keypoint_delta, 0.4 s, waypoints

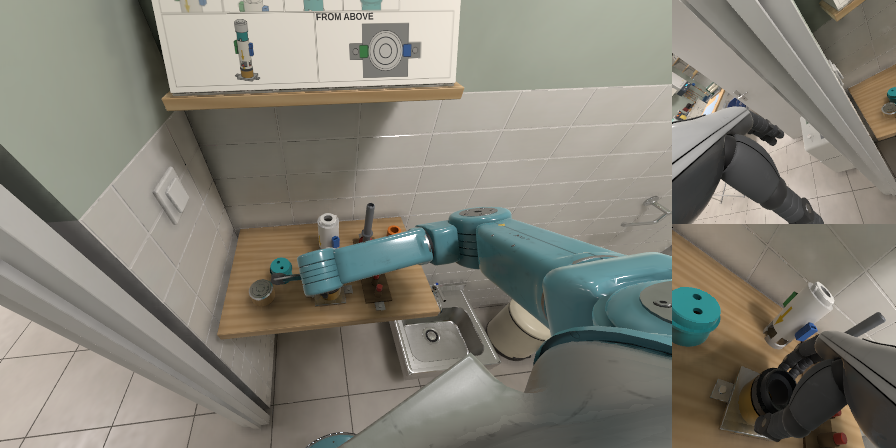R -17 550 346, 1 100 0, 23 0 97, 58, tips 16 9 125, 22 82 125, 5 82 125. L -366 96 -18, 0 100 0, 47 0 -88, 96, tips 15 12 123, 21 -106 124, 4 -106 125. Base. Head -28 45. Camera 605, 0 71 70, 100 0 0

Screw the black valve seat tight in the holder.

R502500501549499491447500506t499495500i500506500m500506500 L500500500 B500500500 E500500
